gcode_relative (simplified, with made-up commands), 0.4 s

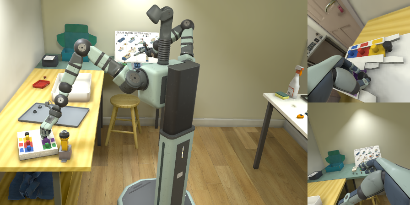R 521 -210 311, 80 42 -42, 54 -82 20, 81, tips 13 -10 103, 18 89 104, 3 90 105, -11 90 102. L 243 618 47, 15 6 -99, 45 -89 2, 6, tips 17 -26 104, 13 -52 105, 6 -37 53, -9 -36 47. Base. Camera -1135 1197 911, 65 -63 -41, -67 -74 7

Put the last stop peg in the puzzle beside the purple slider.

T1 G91 G1 X0.3 Y1.7 Z0.2
T2 G91 G1 X0.2 Y1.6 Z6.9 A0.0 B0.0 C0.0 S7.7
T2 M100 (thumb) 0.0 29.1 13.0
T2 M100 (index) -6.0 -30.1 15.0
